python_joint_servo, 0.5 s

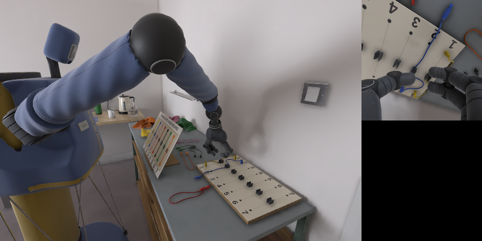R joints 120 29 -126 104 -50 11 35, 831 -95 115, 21 18 -96, -64 76 0, 22, tips 0 -23 159, 15 21 160, -15 22 160. Torso joints 562. Base. Camera 519 -889 566, 13 95 -29, 99 -14 -1
arm.servo_j([2.091, 0.510, -2.195, 1.822, -0.880, 0.190, 0.614])
arm.gripper.move(0.022)
arm.move_thumb(0.000, -0.023, 0.159)
arm.move_index(0.015, 0.021, 0.160)
arm.move_middle(-0.015, 0.022, 0.160)
torso.move(0.562)
base.move(0.000, 0.000, 0.000)

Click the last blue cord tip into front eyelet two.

arm.servo_j([2.107, 0.481, -2.177, 1.927, -1.084, 0.291, 1.055])
arm.gripper.move(0.023)
